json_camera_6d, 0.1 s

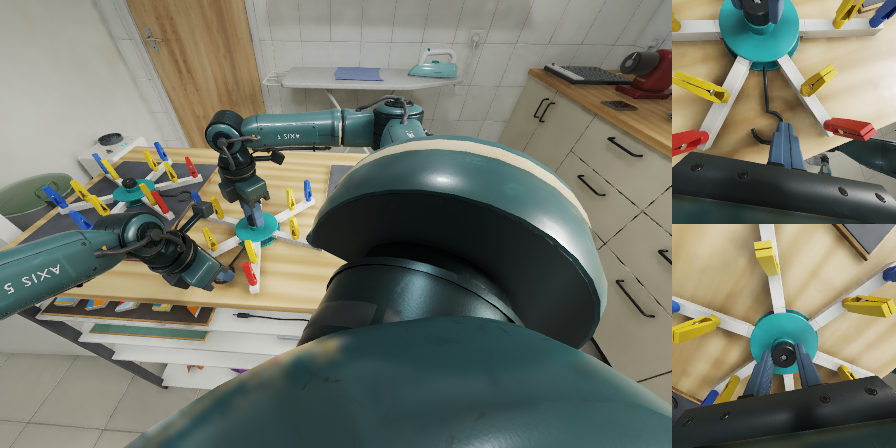R -194 -16 597, 0 70 71, 73 49 -48, 30. L -225 104 517, 23 43 88, 81 42 -42, 0. Base. Head -65 45. Camera 459, 0 -71 -70
{"right": {"position": [-0.194, -0.016, 0.597], "rotation": [0.684, -0.516, 0.515, 0.729, 0.488, -0.480], "gripper": 0.030}, "left": {"position": [-0.225, 0.104, 0.517], "rotation": [0.546, -0.800, 0.247, 0.806, 0.422, -0.416], "gripper": 0.000}, "base": [0.000, 0.000, 0.000], "head": [-1.128, 0.781]}

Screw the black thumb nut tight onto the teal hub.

{"right": {"position": [-0.196, -0.016, 0.596], "rotation": [0.726, -0.479, 0.493, 0.687, 0.519, -0.509], "gripper": 0.025}, "left": {"position": [-0.225, 0.107, 0.520], "rotation": [0.547, -0.799, 0.248, 0.805, 0.421, -0.418], "gripper": 0.000}, "base": [0.000, 0.000, 0.000], "head": [-1.128, 0.781]}
